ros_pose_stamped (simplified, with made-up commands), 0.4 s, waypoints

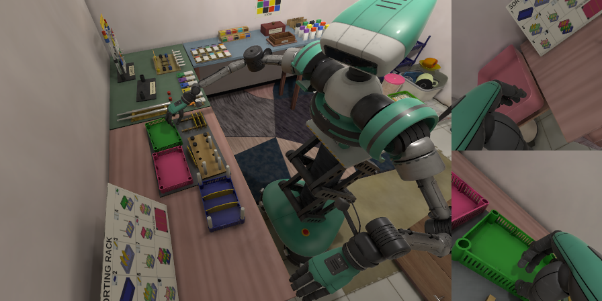R 639 -493 72, 26 2 -96, 96 9 26, 16, tips 15 31 125, 24 62 126, 6 63 125, -10 40 66, -22 39 60. L 426 418 236, 0 -1 -100, -100 1 0, 96, tips 15 12 123, 21 -106 124, 4 -106 125, -13 -107 122, -28 -104 102. Base. Camera 668 486 907, -20 -62 -76, -94 35 -4
right_pose: {position: {x: 0.6392, y: -0.4931, z: 0.0715}, orientation: {x: 0.668, y: 0.732, z: 0.096, w: 0.093}}
right_gripper: {position: 0.0163}
right_thumb: {thumb_x: 0.0147, thumb_y: 0.0310, thumb_z: 0.1246}
right_index: {index_x: 0.0239, index_y: 0.0621, index_z: 0.1256}
right_middle: {middle_x: 0.0064, middle_y: 0.0625, middle_z: 0.1254}
right_ring: {ring_x: -0.0100, ring_y: 0.0403, ring_z: 0.0664}
right_little: {little_x: -0.0215, little_y: 0.0387, little_z: 0.0598}
left_pose: {position: {x: 0.4258, y: 0.4184, z: 0.2359}, orientation: {x: 0.705, y: -0.709, z: 0.001, w: 0.003}}
left_gripper: {position: 0.0960}
left_thumb: {thumb_x: 0.0150, thumb_y: 0.0120, thumb_z: 0.1231}
left_index: {index_x: 0.0211, index_y: -0.1057, index_z: 0.1242}
left_middle: {middle_x: 0.0040, middle_y: -0.1062, middle_z: 0.1253}
left_ring: {ring_x: -0.0125, ring_y: -0.1069, ring_z: 0.1215}
left_little: {little_x: -0.0281, little_y: -0.1044, little_z: 0.1022}
base: {forward: 0.0000, left: 0.0000, turn_left: 0.000}

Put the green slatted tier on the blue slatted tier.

right_pose: {position: {x: 0.6399, y: -0.4944, z: 0.0278}, orientation: {x: 0.671, y: 0.729, z: 0.095, w: 0.092}}
right_gripper: {position: 0.0157}
right_thumb: {thumb_x: 0.0149, thumb_y: 0.0320, thumb_z: 0.1243}
right_index: {index_x: 0.0235, index_y: 0.0622, index_z: 0.1248}
right_middle: {middle_x: 0.0064, middle_y: 0.0618, middle_z: 0.1255}
right_ring: {ring_x: -0.0102, ring_y: 0.0404, ring_z: 0.0656}
right_little: {little_x: -0.0210, little_y: 0.0385, little_z: 0.0592}
left_pose: {position: {x: 0.4259, y: 0.4184, z: 0.2357}, orientation: {x: 0.705, y: -0.709, z: 0.001, w: 0.004}}
base: {forward: 0.0001, left: 0.0002, turn_left: 0.000}
